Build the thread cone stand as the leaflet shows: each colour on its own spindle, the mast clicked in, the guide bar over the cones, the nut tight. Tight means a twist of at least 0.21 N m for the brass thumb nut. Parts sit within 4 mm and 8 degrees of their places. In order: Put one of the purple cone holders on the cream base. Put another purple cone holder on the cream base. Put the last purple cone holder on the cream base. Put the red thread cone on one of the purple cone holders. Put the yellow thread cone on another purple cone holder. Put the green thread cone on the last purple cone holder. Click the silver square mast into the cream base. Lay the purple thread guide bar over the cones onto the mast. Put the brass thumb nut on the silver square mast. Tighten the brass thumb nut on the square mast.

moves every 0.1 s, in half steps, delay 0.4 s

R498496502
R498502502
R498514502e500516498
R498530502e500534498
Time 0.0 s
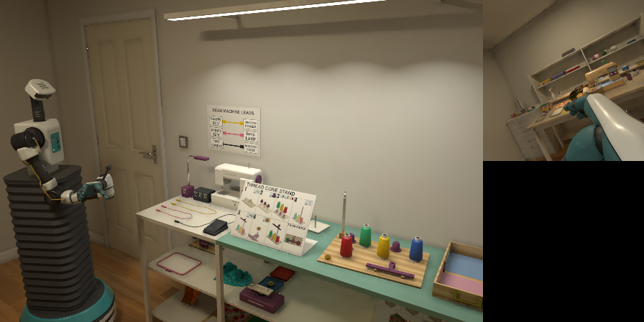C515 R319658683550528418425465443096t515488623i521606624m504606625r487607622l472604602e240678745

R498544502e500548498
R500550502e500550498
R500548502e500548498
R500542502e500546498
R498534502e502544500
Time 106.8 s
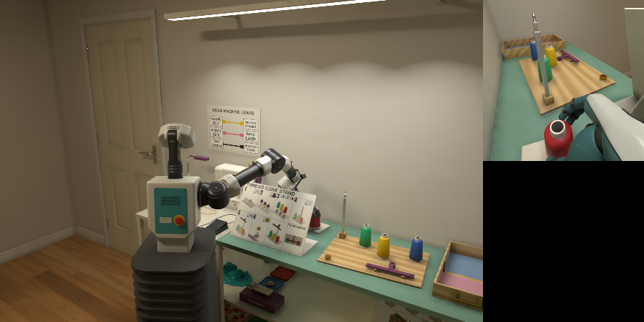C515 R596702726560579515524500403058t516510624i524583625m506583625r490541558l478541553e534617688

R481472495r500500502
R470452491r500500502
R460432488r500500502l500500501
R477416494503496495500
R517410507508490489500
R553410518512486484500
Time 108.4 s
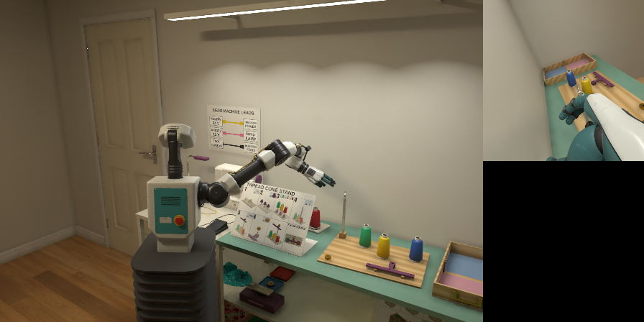C515 R614657730572560535542503409059t515510624i524583625m507584625r490540566l479539560e538603669

hold
hold
hold
B499498497
B495492487
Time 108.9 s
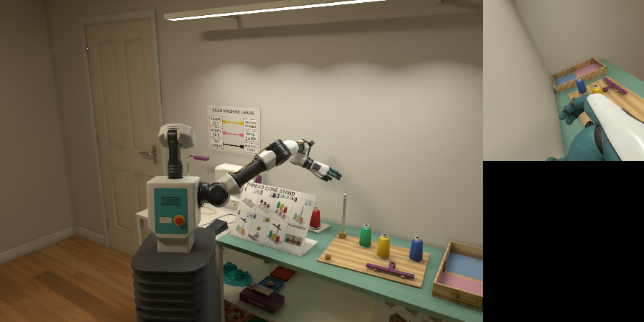C515 R620650729575555538544502410059t515510624i524583625m507584625r490540566l479539560e538602667

B490484474
B486477462
B482472454
B480469449
B481469449
B483473454
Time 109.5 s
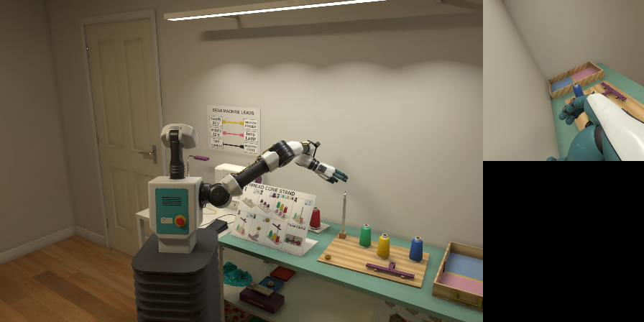C515 R629649716577555534539502408059t515510624i524583625m507583625r490540566l479539560e543603659

B486478463
B491485475
B496493488
hold
hold
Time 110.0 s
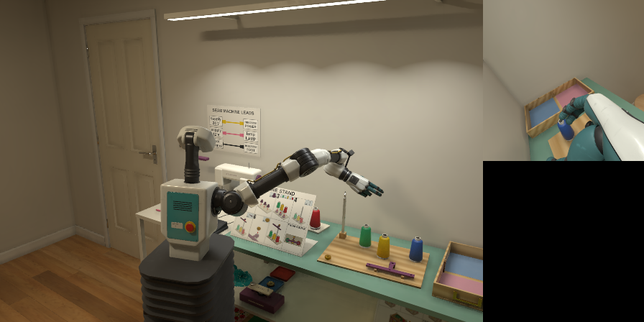C515 R656650665581555520522503402059t515510624i524583625m507584625r490540566l479539560e560602626

hold
hold
hold
hold
hold
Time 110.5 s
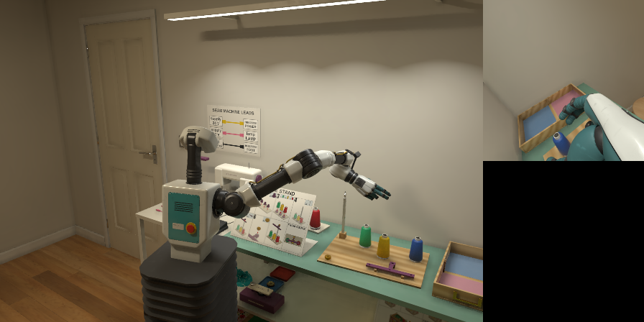C515 R658649657582554517519502402059t515510624i524583625m507583625r490540566l479539560e563602617

hold
R495516494500500504500
R493540485498498510500
R493566479496496515500
R488584475493496519500
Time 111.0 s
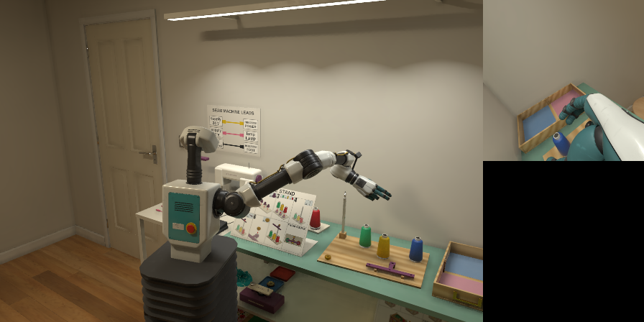C515 R659650656582555517519502402059t515510624i524583625m507584625r490540566l479539560e564602617

R483598468492496521500
R478602466493496523500
R475598465494496525500
R477586469495496522500
R480564476497498517500
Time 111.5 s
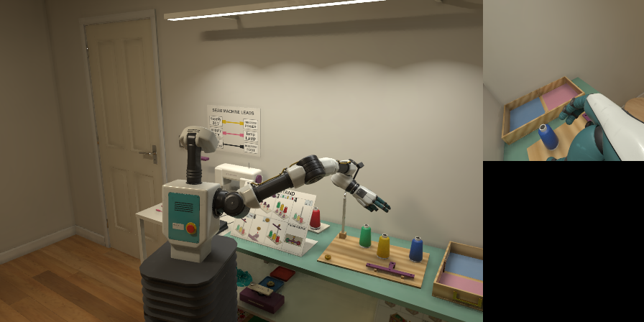C515 R657666652575564516521501402059t515510624i524583625m507584625r490540566l479539560e566607614

R484542483498498510500
R489518490498498505500
R493502494499500503500
R497496497
hold
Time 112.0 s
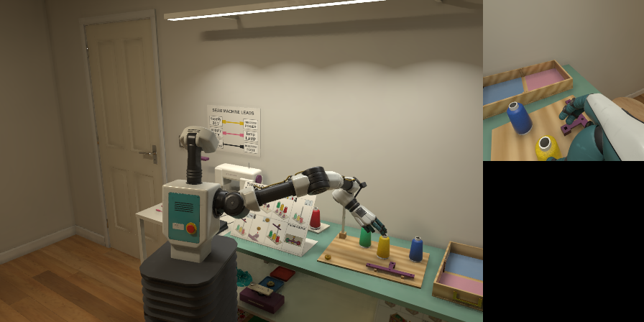C515 R652689645561577515524500403059t515510624i524583625m507584625r490540566l479539560e570617609

hold
hold
hold
R496494495
hold
hold
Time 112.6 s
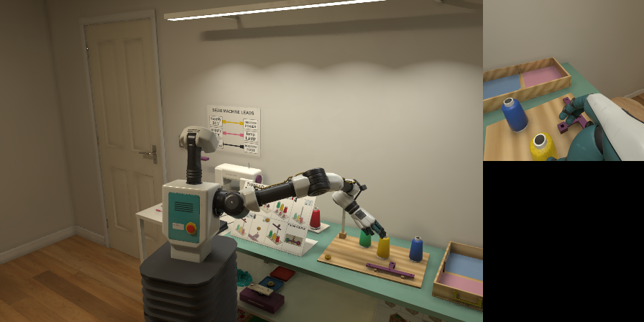C515 R651691644560579515524500403059t515510624i524583625m507584625r490540566l479539560e571618608

hold
R506512504
R518528510
R528544514
R531548515
R527542512
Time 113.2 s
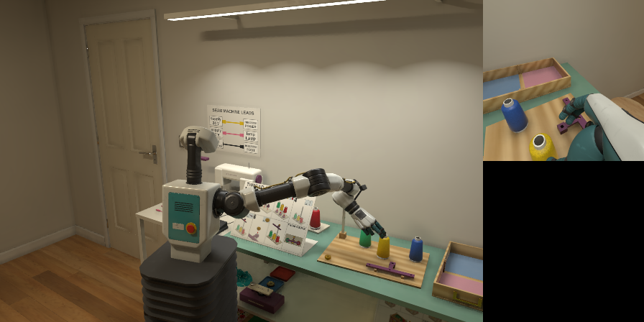C515 R651691644560579515524500403059t515510624i524583625m507583625r490540566l479539560e571619607

R520530506
R509514500
hold
hold
hold
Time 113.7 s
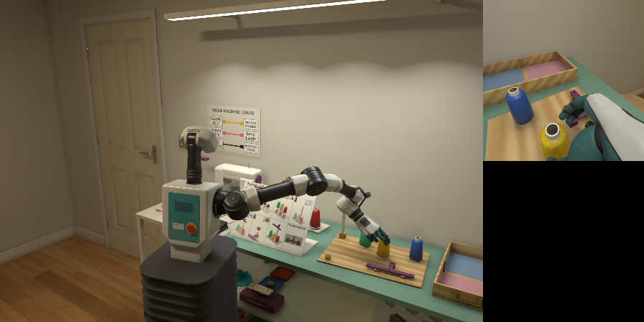C515 R659702647560579514524500403059t515510624i524583625m507583625r490540566l479539560e571623623

hold
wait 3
R495496498t500505500i500495500m500495500
hold
R497496497t499505500i500495500m500495500
Rt499504500i500495500m500495500
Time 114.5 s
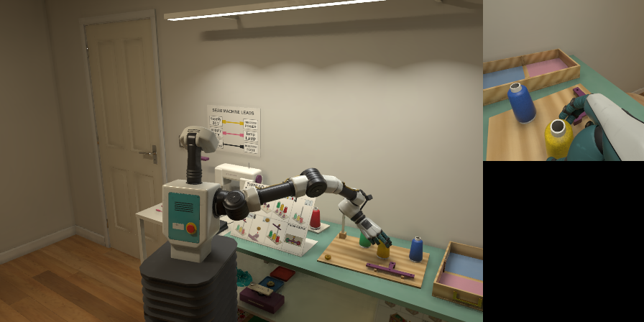C515 R660704647560579515524500403059t515510624i524583625m507583625r490540566l479539560e571625626

Rt500504500i500495500m500495500
Rt500504500i500495500m500495500
Rt500504500i500496500m500495500
Rt500500499i500501500m500499500
Rt501508499i500497500m500497499r500500499l500500499
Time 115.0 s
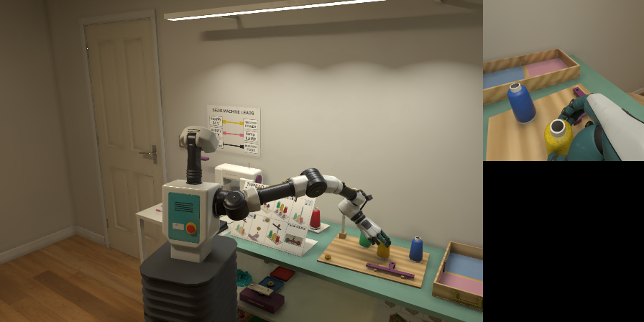C515 R660705647560579515524500403045t515516624i524576625m507576625r490540566l479539560e571625626

Rt501517497i499493499m499493498r500500497l501500497
Rt502523496i499490498m499490497
Rr500500497l501501497
Rt501522495i499488498m500488497r500500497l501500497
Rl500500498
Rr500500497l500500498
Rl500500498
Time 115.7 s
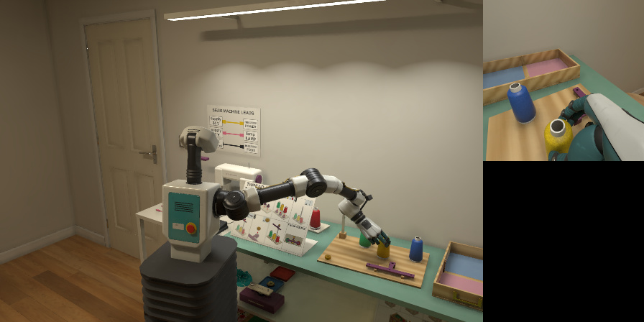C515 R660705647560579515524500403039t515519624i524573625m506574625r490540563l479539557e571625626

Rr500501497l500501498
R497498499
hold
Rr499501499l500501499
R497484499
R497460499
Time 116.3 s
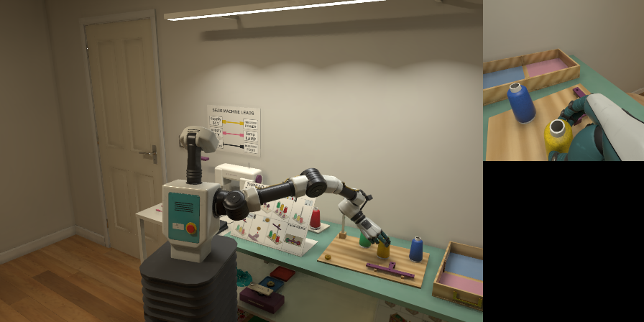C515 R660705647560579515524500403039t515519624i524572626m506573625r491540558l479540553e571625626

R490428502r500501499l500501499
R476404511501502502500
R452396526500504504500
R423404544499508507500
R404410550497510508500
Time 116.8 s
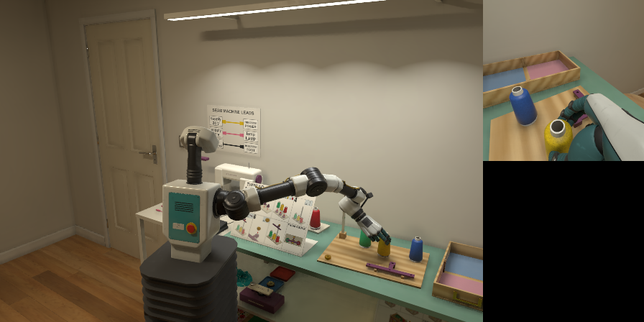C515 R660700648560579515524500403039t515519624i524572626m506573626r490541557l478541552e571624625

R396410543495510509500
R397408529494510507500
R402412516494510505500
R417426507493508503500
R439444501494506501500
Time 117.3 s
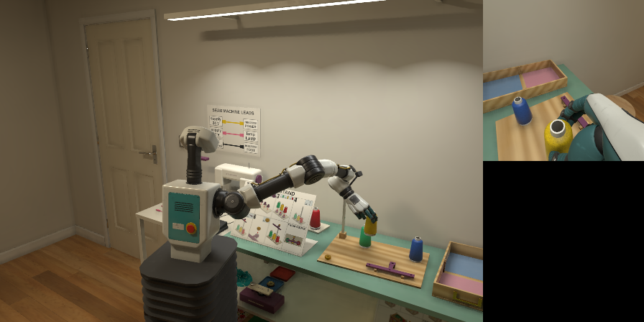C515 R644676657557582511519500402039t514519624i524572626m506573626r490542556l478542551e567609620

R460464498496504500500
hold
hold
R497496499
hold
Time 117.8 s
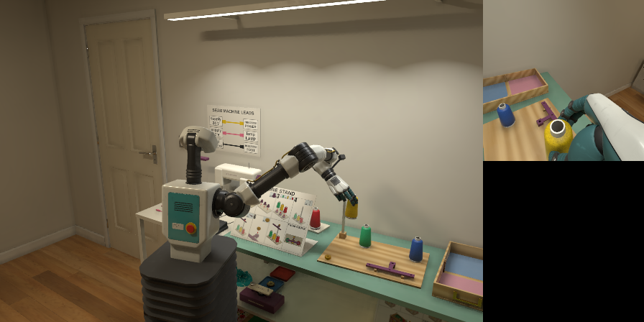C515 R623658659555584503512495401039t515519624i524572626m506573626r490542556l478542551e559596618

hold
hold
hold
R498496501
hold
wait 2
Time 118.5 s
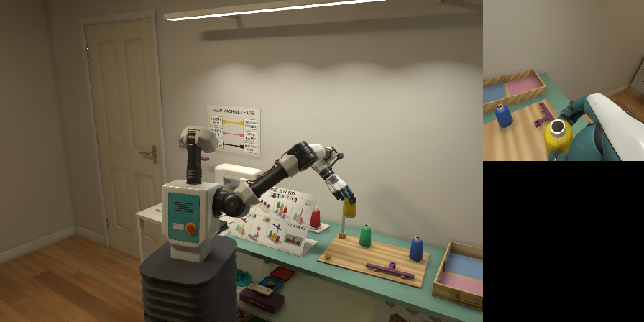C515 R622657659555584502512495401039t515519624i524572626m506573626r490542556l478542551e558594618

Rt503522495r500501500
B500500507
B500500520
B500499534
B500499546
B500499557
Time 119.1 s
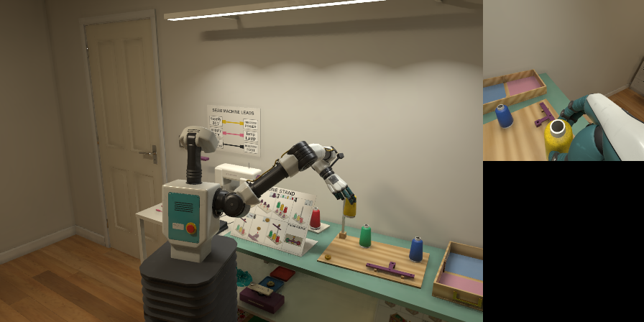C515 R622658660555584502512495401039t515519624i524572626m506573626r490543556l478542551e558594619

B500498565
B500498570
B500499572
B499499572
B499498568
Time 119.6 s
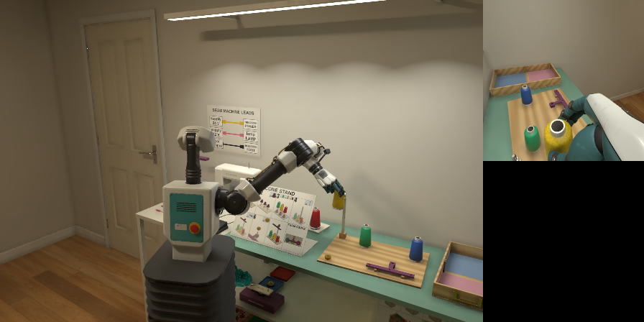C515 R613658688554584511528495404039t515519624i524572626m506573626r490543556l478542551e557594635

B500498562
B500499553
B500499542
B500499529
R498494496 B500500515
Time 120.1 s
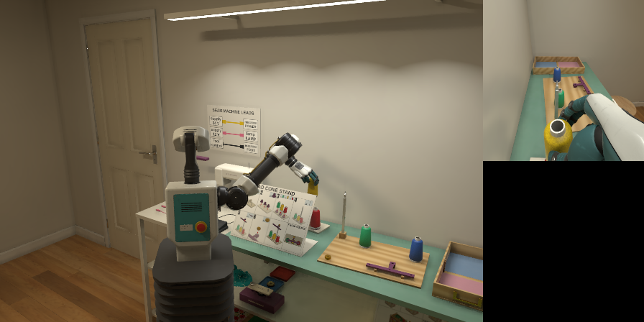C515 R589657730549584525552495415039t515519624i524572626m506573626r490543556l478542551e549594663

hold
hold
hold
hold
Rt501522495i498488497
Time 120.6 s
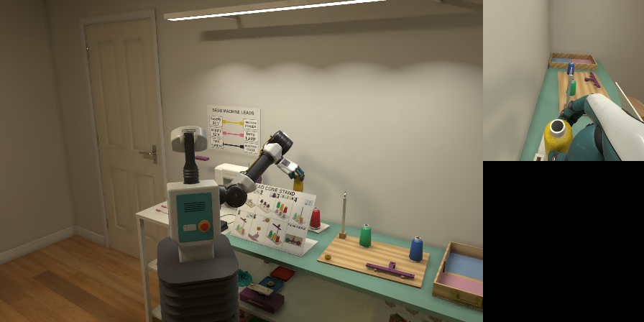C515 R575658746546584530562495422039t515519624i524572626m506573626r490543556l478542551e542594677

hold
hold
R497512494502504498500
R493534491504510499500
R490558485506516497500
R488570480508520497500
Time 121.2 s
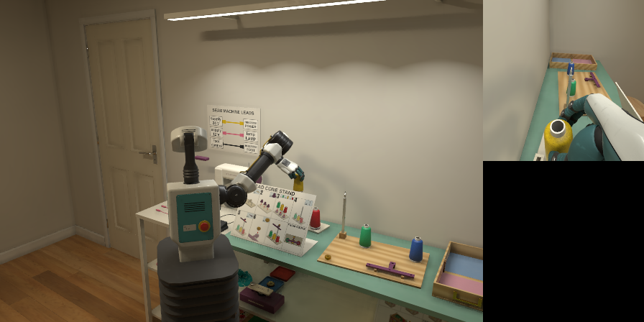C515 R575658746546584530562495422039t515519624i523572625m506573626r490543556l478542551e541594677

R489574476508522497500
R489568474509522495500
R491554477506518497500
R492536481504512499500
R498516488502506498500
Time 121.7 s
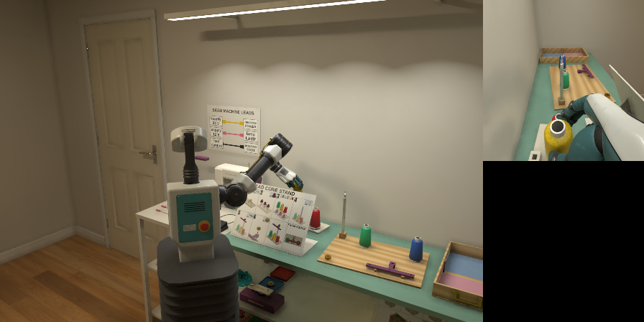C515 R573671743551581528552498414039t515519624i523572625m506573626r490543556l478542551e542598681

hold
hold
hold
hold
hold
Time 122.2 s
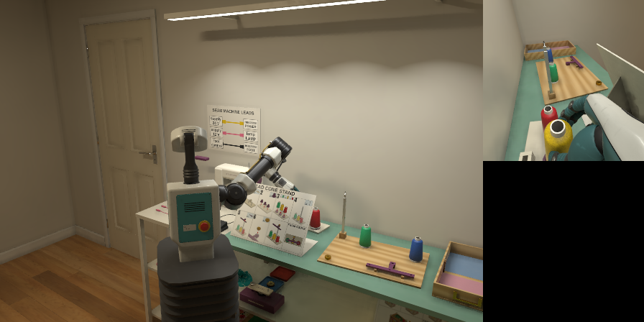C515 R573682738556579525541500409039t515519624i523572625m506573626r490543556l478542551e542603685

hold
R498494500
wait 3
R520502501500500502500t500522495i499489497
R540506503
R540514503500500502500
R526520501
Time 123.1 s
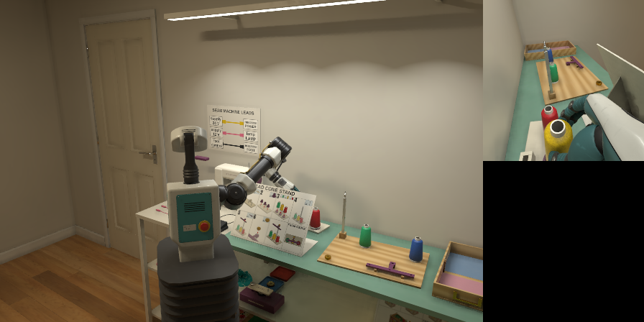C515 R573682739556579525541500409039t515519624i523572625m506573626r490543556l478542551e541603685

R510526499
R502532498500500500500
R498546498
R498558498
R498560498
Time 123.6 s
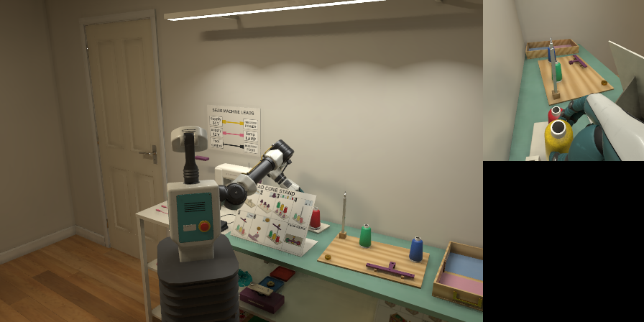C515 R580685740555580525541500409039t514519624i523572625m506573626r490543556l478542551e544607686

R496548498t503522495m500489496
R497526496
hold
hold
hold
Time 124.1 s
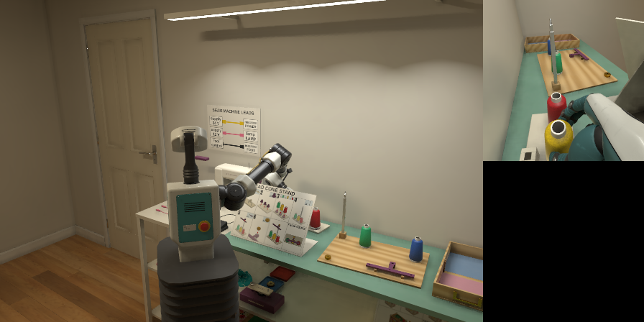C515 R580699740555580525541500409039t513519624i523572625m506573626r490543556l478542551e542613691

R500500498t500517497i499492499m500492498
Rt500506499i500497499m500497499
R498498498t500499500i500501500m500501500
Rt500497500i500503500m500503500
Rt500495500i500505500m500505500
Rt499491500i500510500m500510500r500498503l500498504
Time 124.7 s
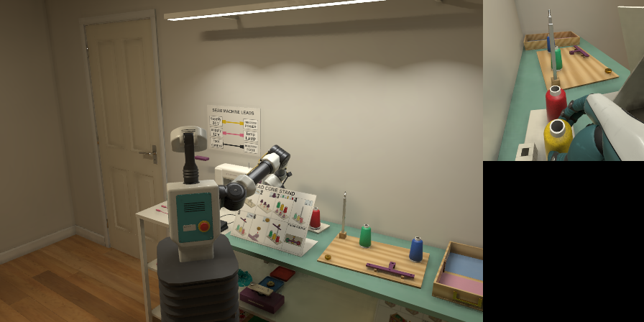C515 R580702740555580525541500409040t516518625i524573625m507573625r490543556l478542551e541615693

Rt499494500i500508500r500498506l500499503
Rm500505500r500498506l501498506
Rt500501500i500501500m500501500r500500502l501500503
Rt500501500r500500502l500500503
Rr500500502l500500502
hold
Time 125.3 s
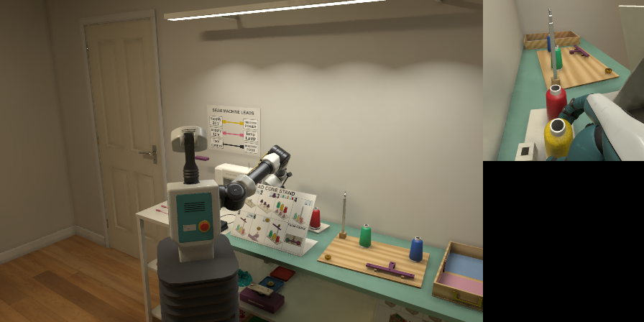C515 R580703740555580525541500409058t515510625i524582625m507583625r490541559l478540554e541615693

R497494496r500500502
R489480493r500500502l500500501
R479464489
R468444484
R462428485498498498500
R471412502493486493500
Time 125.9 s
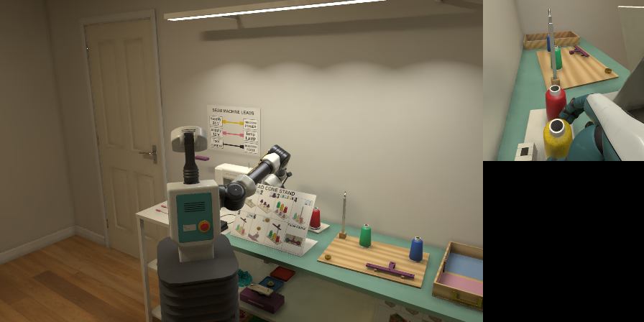C515 R580702740555580525541500409058t515510625i524583625m507584625r490541564l478540558e541614693

R487402527487474488500
R498396544484468482500
R504396549482466480500
R505404541482470480500
R504412533484476482500
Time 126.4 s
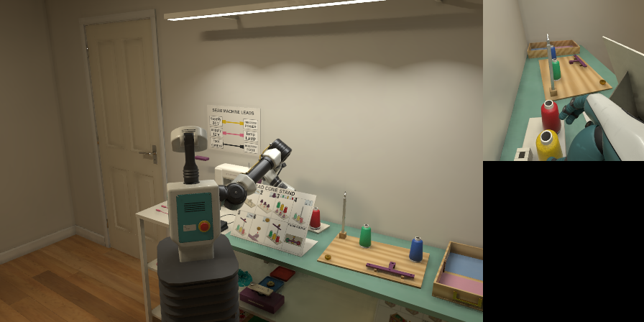C515 R573686739555579526547496412058t515510625i524583625m507584625r490541566l478540559e542606687

R501434522488482484500
R498452516491488489500
R499474508497494494500
hold
hold
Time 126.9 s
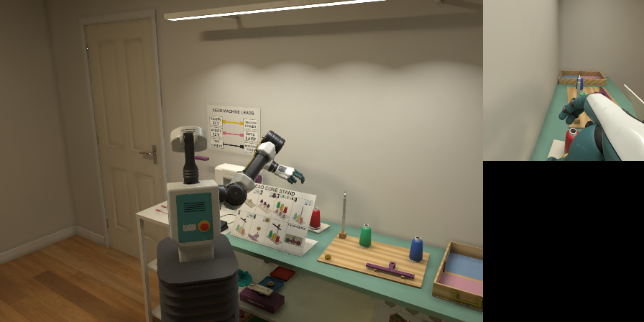C515 R574662750560574530566475429058t515510625i524583625m507584625r490541566l478540559e534596686

hold
R497496496
B500500497
B500500487
B500500473
B500500459
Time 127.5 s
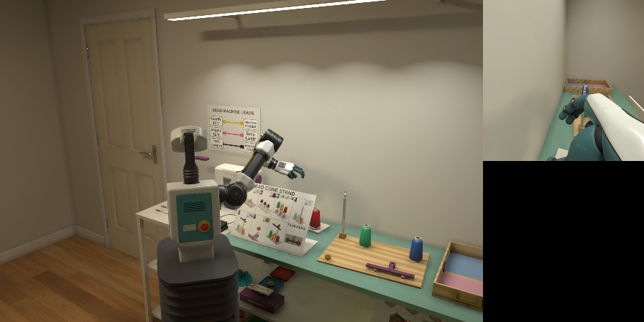C515 R574657752562572530567470432058t515510625i524583625m507584625r490541566l478540559e532594686

B500500448
B501500439
B501501431
B500501427
B500500426
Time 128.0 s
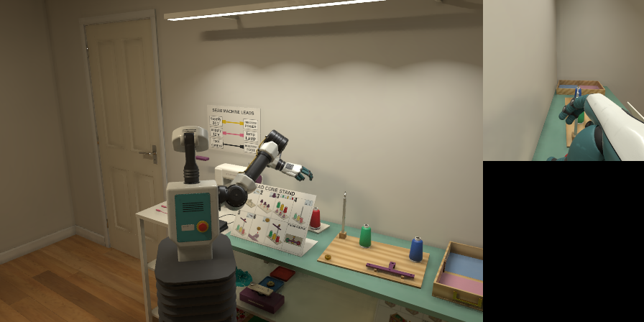C515 R584657742564572525562470427058t515510625i524583625m507584625r490541566l478540559e537594679

B500500429
B500500434
B500500442
B501500452
B501501465
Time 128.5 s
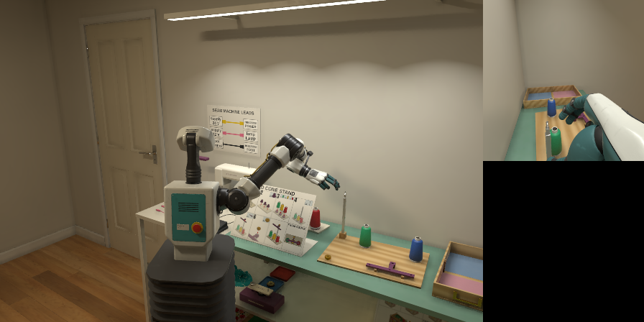C515 R614657698569572506539470413058t515510625i524583625m507584625r490541566l478540559e550594654

B500501479
hold
hold
hold
R509518500503494507500
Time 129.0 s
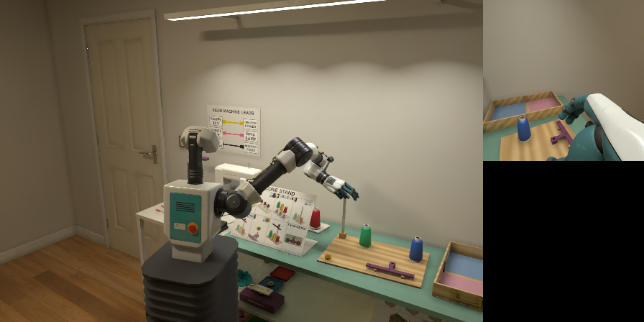C515 R626658667569572494523471407058t515510625i524583625m507584625r490541566l478540559e556594633

R521544502507488515500
R537574503512482526500
R548594505514476531500
R554602504518470529500
R552598503519470527500
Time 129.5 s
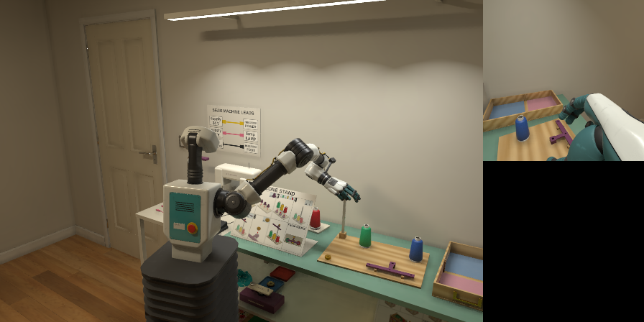C515 R628660666566575496526473407058t515510625i524583625m507584625r490541566l478540559e557594631

R539576500518474520500
R528550498512480512500
R513522499507488506500
hold
R497494499502500499500
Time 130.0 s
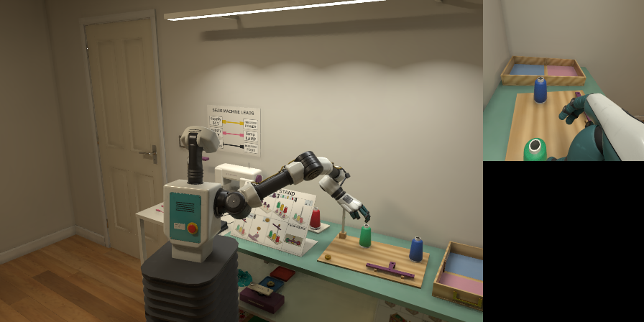C515 R640686668544588519550494414058t515510625i524583625m507584625r490541566l478540559e566606624

hold
hold
hold
hold
R497498497
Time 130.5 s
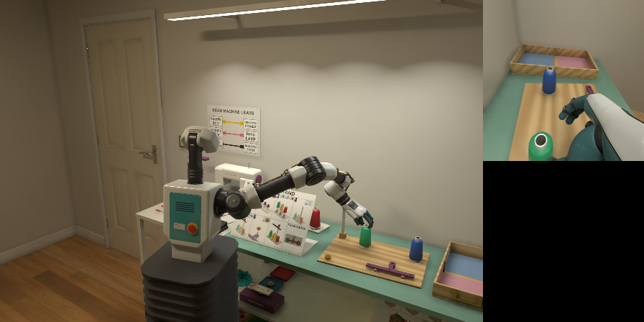C515 R643691669539588526556500417058t515510625i524583625m507584625r490541566l478540559e568611621

R496498495
hold
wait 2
R501510508
R508526518
R513542525
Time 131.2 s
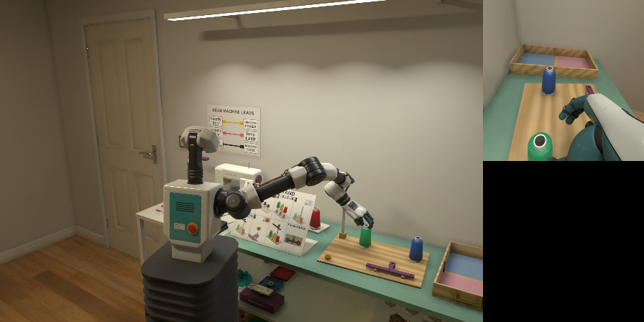C515 R643691668539588526556500417058t515510625i524583625m507584625r490541566l478540559e569611620

R517546523501500502500
R515542518
R511530510500500500500
R504514505
hold
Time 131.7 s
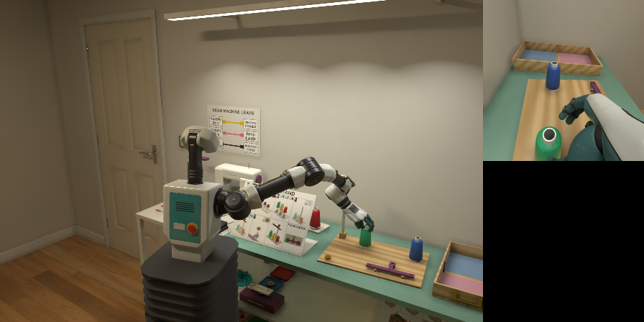C515 R645698672539588526556500417058t515510625i524583625m507584625r490541566l478540559e568613628

hold
R497494497
hold
Rt500505500i500495500m500495500
hold
Ri500495500m500495500
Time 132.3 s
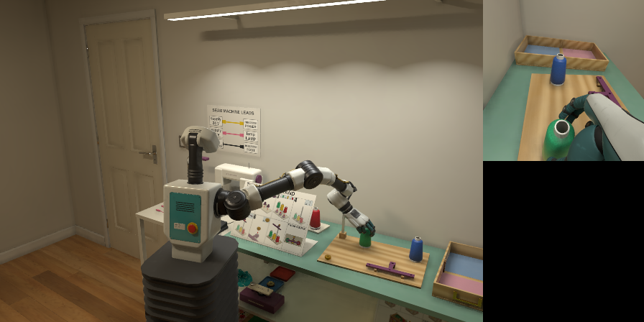C515 R648704675539588526556500417058t515510625i524583625m507584625r490541566l478540559e568619635

Rt500504500i500495500m500495500
Rt500504500i500495500m500495500
Rt500504500i500495500m500495500
Rt500504500i500495500m500495500
Rt500501500i499500500m499500500
Rt500509498i499497499m499497499r500500499
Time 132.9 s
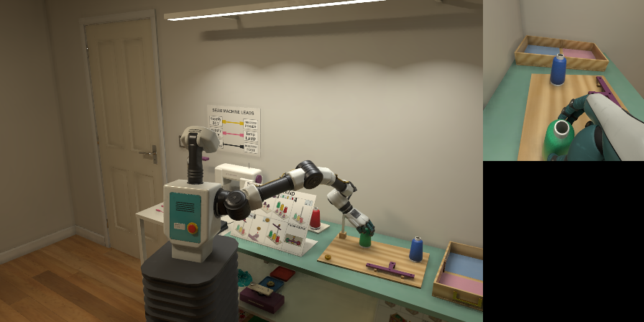C515 R648704674539588526556500417047t515515625i524577625m507578625r490541566l478540559e568619635

Rt501518497i499494499m499493498r500500497l501500498
Rt502522495i499490498m500490497
Rr500500497l501501497
Rt501521495i499488498m500488497r500500497
Rl500500498
Rr500500497l500500498
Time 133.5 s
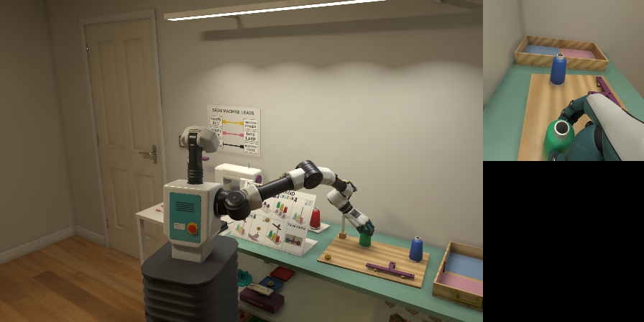C515 R648704674539588526556500417040t515519624i523574625m506574625r490541565l478540559e568619635

R497498499m500489497l500500498
Rt501522495r500501497l500501498
hold
Rr499501498l500501498
hold
R497486499
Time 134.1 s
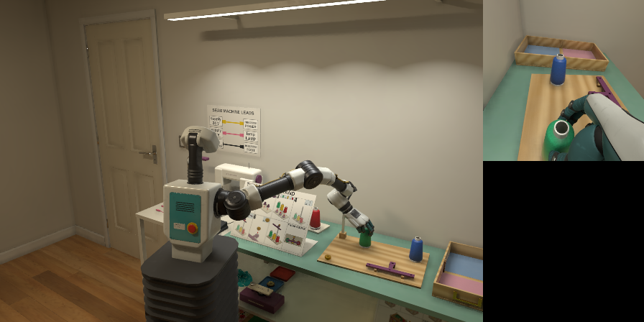C515 R648704674539588526556500417039t515519624i524573625m506573625r490541559l479540554e568619635

R497466499r500501499l500500499
R497438497500502500500
R491414495500504500500
R475400487499516503500
R453394478495534504500
R434398471494546507500
R424402468493550508500
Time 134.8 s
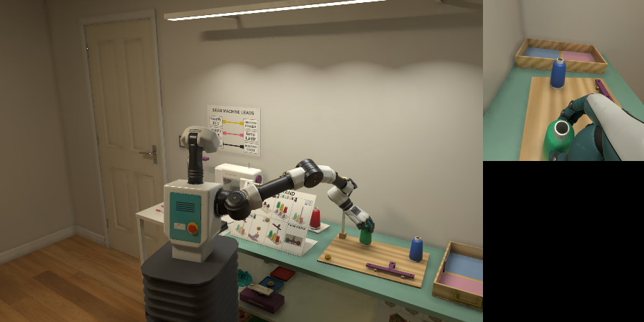C515 R648698675539589526555500417039t514519624i524573625m506573625r490542556l478542551e568616633

R424408468491546509500
R430418470490540507500
R440432474492532506500
R454450481494522505500
R471468489497514503500
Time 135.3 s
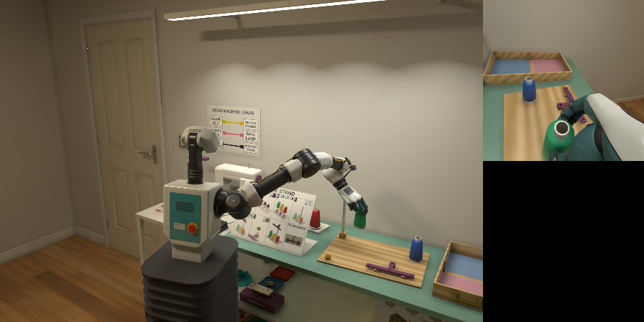C515 R636673668540591511529499404039t514519624i524573625m506573625r490542556l478542551e563603629

R485484496
hold
hold
R497496497
hold
